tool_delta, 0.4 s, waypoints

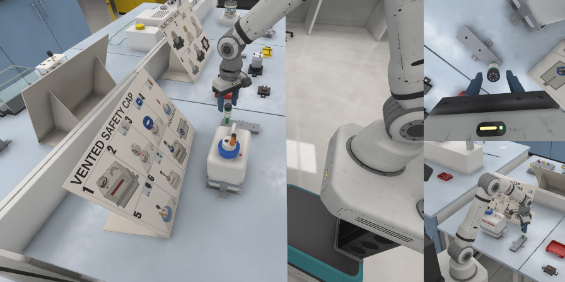R 59 473 589, 0 100 0, -81 0 -59, 54. Base. Camera 582, 0 76 65, 100 0 0

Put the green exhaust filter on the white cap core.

R501500534500500501500 B500500500
